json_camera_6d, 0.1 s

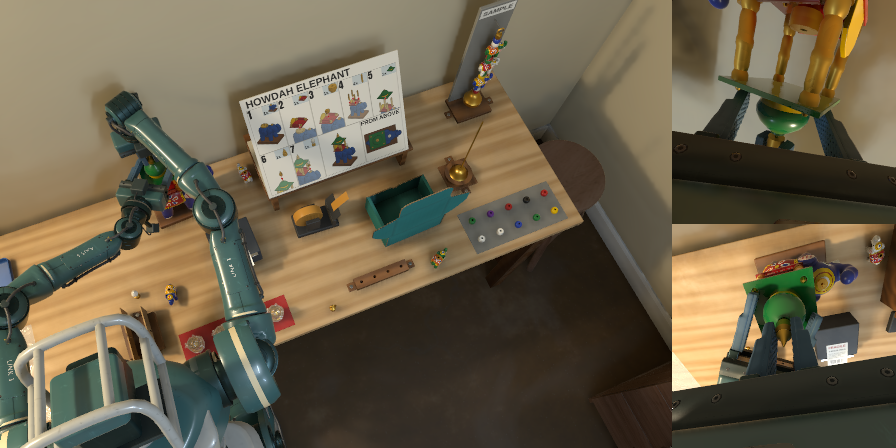R -456 -161 1432, -3 40 92, 91 -37 19, 16. L -458 -145 1474, 13 -80 58, -99 -13 4, 71. Base. Camera 2325, 2 -37 -93
{"right": {"position": [-0.456, -0.161, 1.432], "rotation": [-0.416, -0.838, 0.352, 0.909, -0.373, 0.187], "gripper": 0.016}, "left": {"position": [-0.458, -0.145, 1.474], "rotation": [-0.040, 0.582, 0.812, -0.991, -0.126, 0.041], "gripper": 0.071}, "base": [0.000, 0.000, 0.000]}

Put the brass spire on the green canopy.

{"right": {"position": [-0.457, -0.159, 1.436], "rotation": [-0.416, -0.838, 0.352, 0.909, -0.373, 0.187], "gripper": 0.009}, "left": {"position": [-0.458, -0.146, 1.475], "rotation": [-0.039, 0.583, 0.812, -0.991, -0.126, 0.042], "gripper": 0.042}, "base": [0.000, 0.000, 0.000]}
